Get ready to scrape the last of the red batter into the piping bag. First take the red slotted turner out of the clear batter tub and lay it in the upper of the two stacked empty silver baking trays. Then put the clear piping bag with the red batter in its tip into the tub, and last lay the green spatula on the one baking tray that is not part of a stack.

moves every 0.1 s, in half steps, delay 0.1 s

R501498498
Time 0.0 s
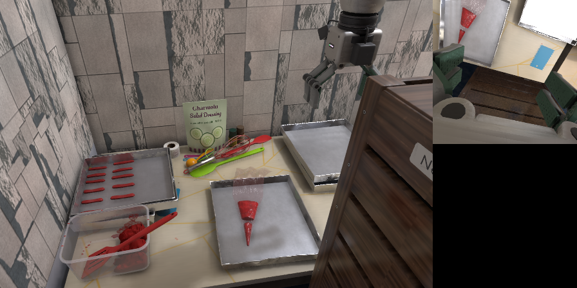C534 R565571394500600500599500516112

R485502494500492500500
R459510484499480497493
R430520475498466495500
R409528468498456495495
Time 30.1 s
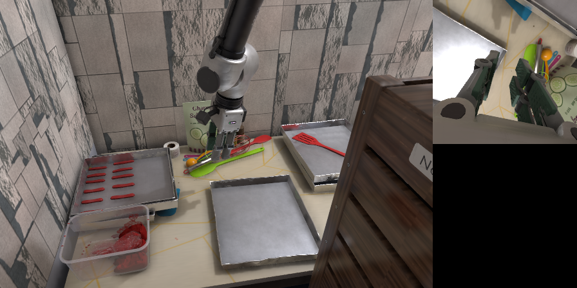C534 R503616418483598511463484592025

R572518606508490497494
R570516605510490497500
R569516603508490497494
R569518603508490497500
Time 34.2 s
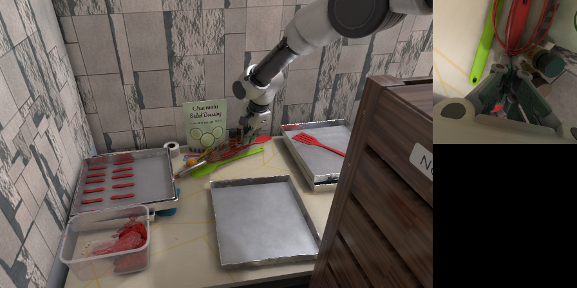C534 R527645471484597520446474580000

hold
hold
R512504503506494502500
R520514504510490502500
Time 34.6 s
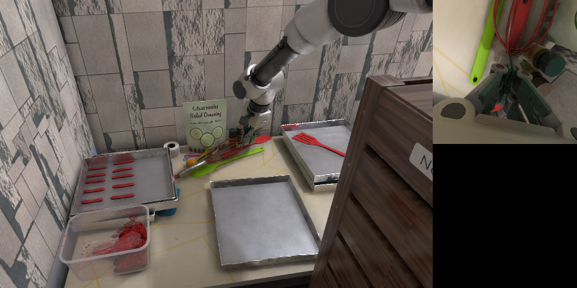C534 R527645471483596520446474580000

R520526504508490501500
R513530499504494500500
R516518482499496497500
R517504468493498495500
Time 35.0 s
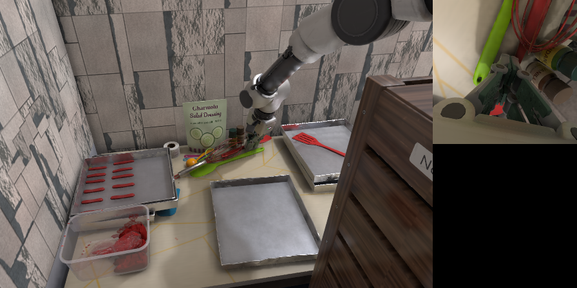C534 R530650472482595524442470575000

R517500464490498492500
R513498467488498491500
R506498479
hold
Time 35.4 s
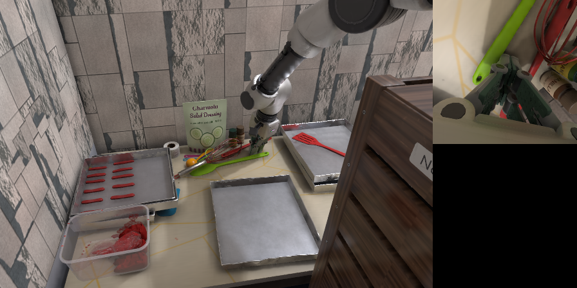C534 R533651466486597518439477576000

R501498498498500499500
hold
hold
R501476498
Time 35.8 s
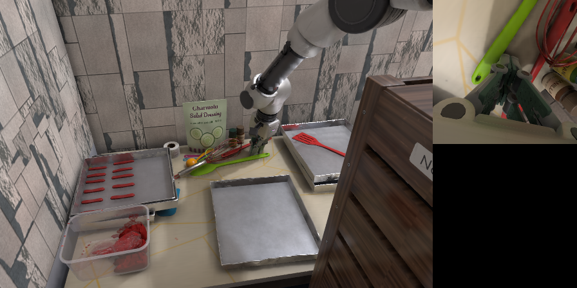C534 R534651465487598516439479576000

R501454496500504500518
R505440493494514498500
R510446485485528494536
R512456481481536493500
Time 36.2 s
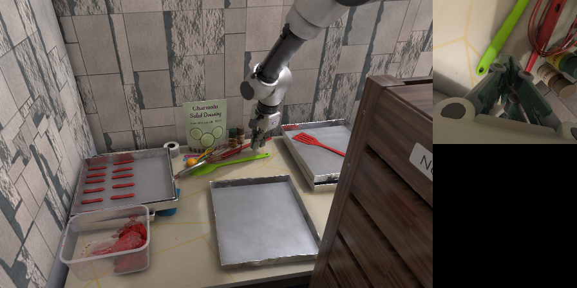C534 R535642463489598514444482581010

R513468479482536491525
R511476483486530492500
R508482486490522494500
R505488493494512498500
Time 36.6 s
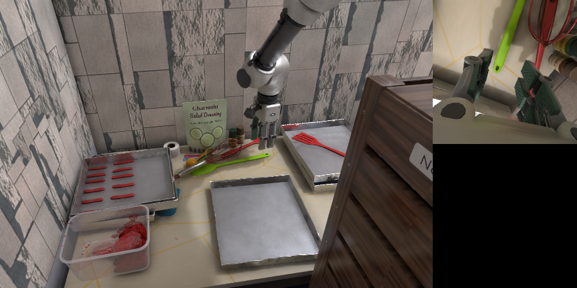C534 R537637460496600505463494593046

R501494498498504499500
hold
hold
R503518499500500500491
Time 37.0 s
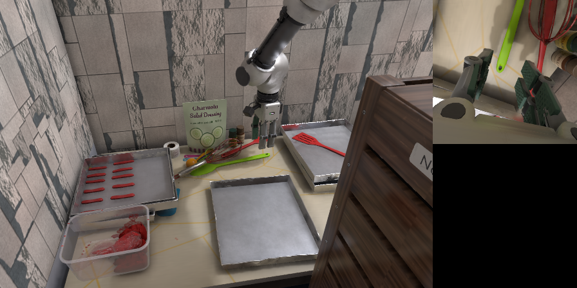C534 R537636459498600503468497595046

R503538499501500498488
R505548498
R503546499
R503542499502502501500
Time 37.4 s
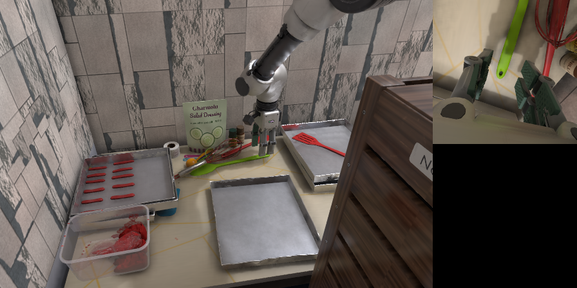C534 R538645459499600503468497595043

R500532500
R500516500
hold
R500498500500500500465
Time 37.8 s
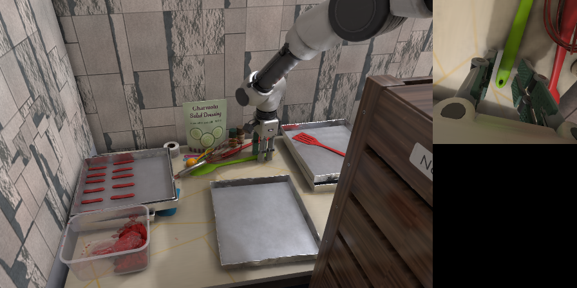C534 R538651459499600503469497595034

hold
hold
hold
hold
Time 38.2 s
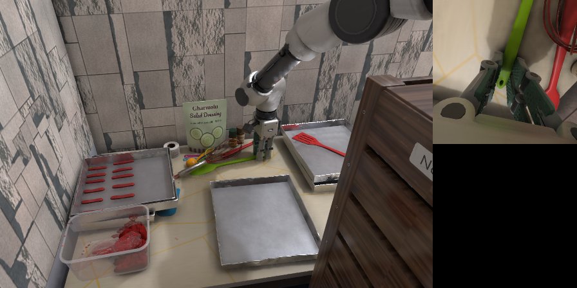C534 R538651459499600503469497595017

hold
R501488498503494497500
R501482498505486493500
R500484500502482494500
R501492498501480498500
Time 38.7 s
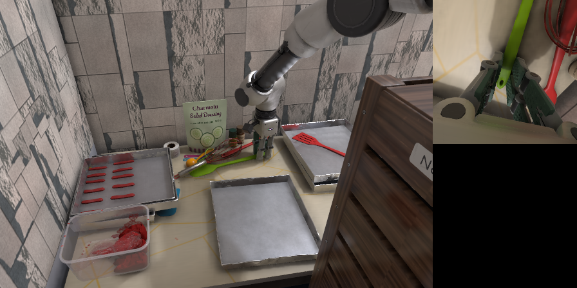C534 R538649459501600505464496593017

R501496498500480500500
R499490497500484500500
R501462498497492501500
R500432500495498502500
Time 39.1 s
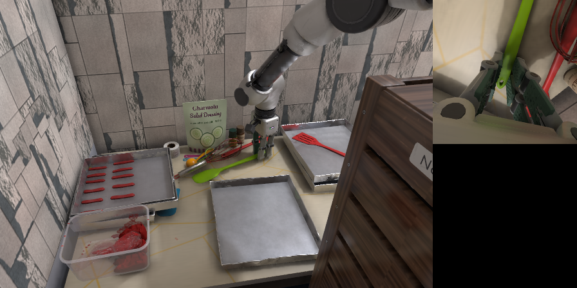C534 R538648459502600505452496588017

R500420500493500502500
R501428498493500502500
R501454498
hold
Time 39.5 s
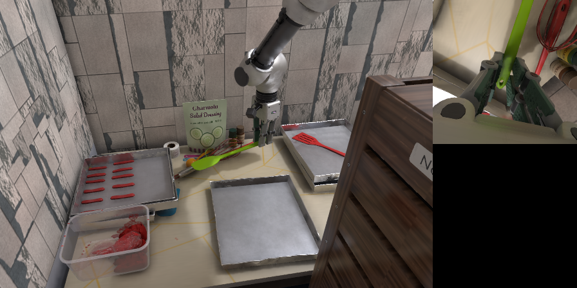C534 R537636459500600502450498587017

hold
hold
R503472482499494502500
R505450459499488502500
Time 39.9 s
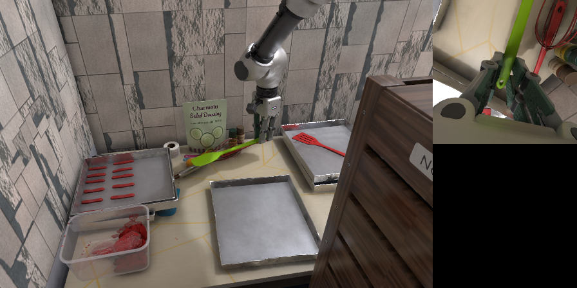C534 R538633459500600501451500587017

R505434433500480500500
R509434411498474499500
R512450395498468499500
R512474384498464499500
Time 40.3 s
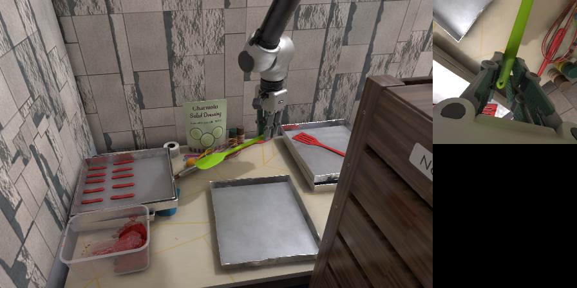C534 R538623448499600501441499581017

R512494382498464499500
R512508389498466499500
R510536409498472499500
R508564436498480499500
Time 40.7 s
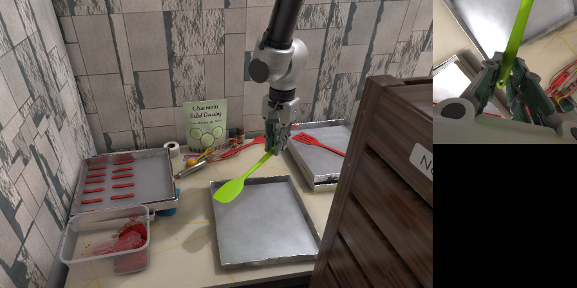C534 R541619421500600501420499560017

R507582466
R503586488499496502500
R501580496
R501570498
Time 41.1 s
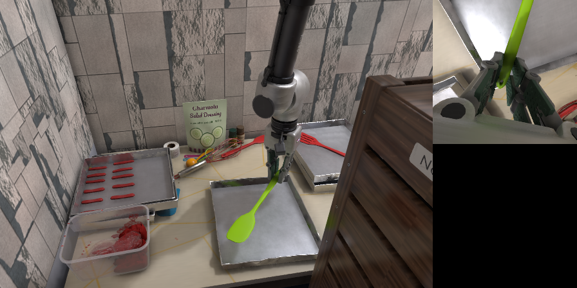C534 R542636413501600500415501552017

R500552500
R500536500502500501515
R500516500
R501502498
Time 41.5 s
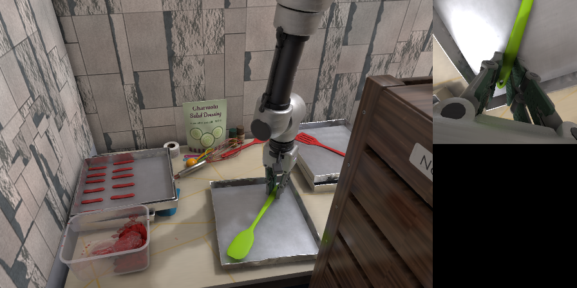C534 R542648413500600500415500552017

hold
hold
hold
hold
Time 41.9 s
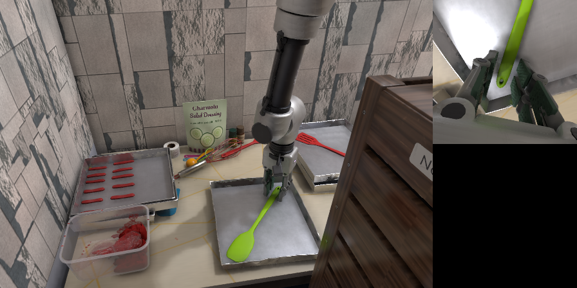C534 R542650412500600500415500552032

hold
R502472501
R502444501500500500513
R500418500
R501402498500500500529
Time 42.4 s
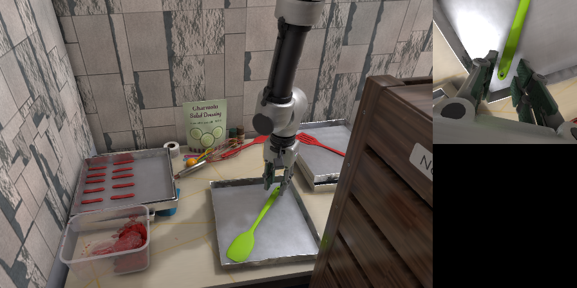C534 R542642413500600500415500552032

R501394498
R501396498498500499533
R500414500
R500436500
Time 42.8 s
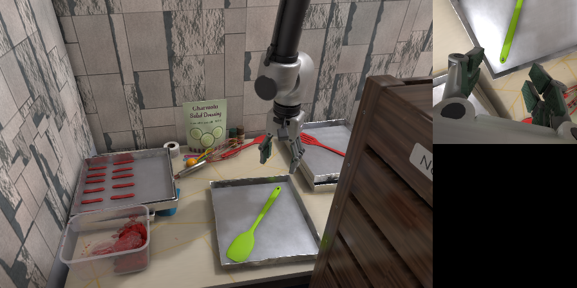C534 R542621412500600501415499552070

R501466498
hold
hold
hold
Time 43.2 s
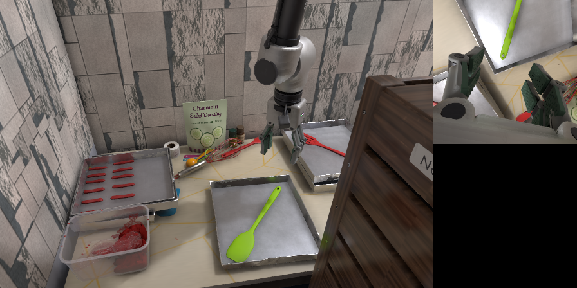C534 R542615412500600500415500552070

R503496499
hold
hold
hold
hold
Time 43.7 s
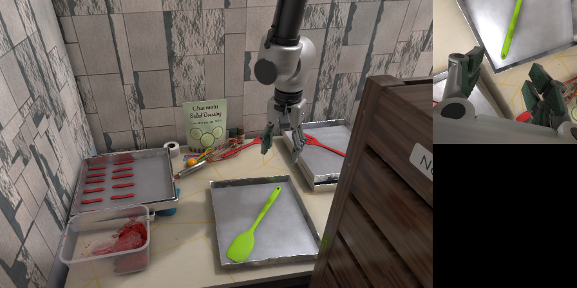C534 R542615412500600500415500552070

hold
hold
hold
hold
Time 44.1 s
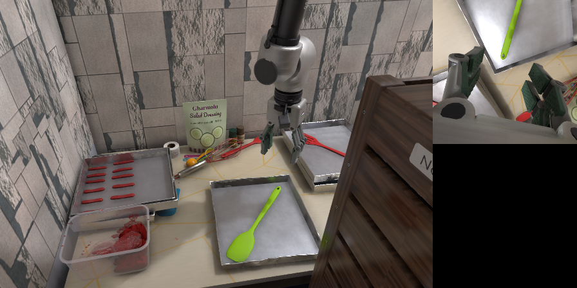C534 R542615412500600500415500552070

hold
hold
hold
hold
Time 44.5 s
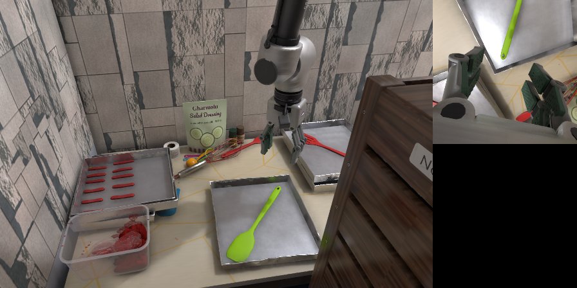C534 R542615412500600500415500552070

done
